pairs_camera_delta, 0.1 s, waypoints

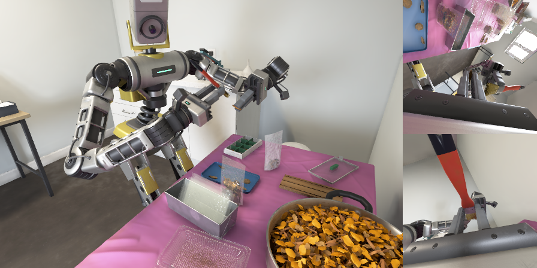R 44 -129 670, 72 -59 36, 68 50 -54, 25. L 122 -91 746, -69 67 -27, -17 -52 -84, 8. Base. Camera 520, -4 -91 -42

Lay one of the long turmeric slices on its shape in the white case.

R: position x=-18 y=-19 z=-45 rotation rx=-13.9 ry=-10.5 rz=+10.9 grip=-10 | L: position x=+15 y=+37 z=+82 rotation rx=+27.3 ry=-13.8 rz=-10.0 grip=-1 | base forward=+0 left=+0 turn_left=+0.0
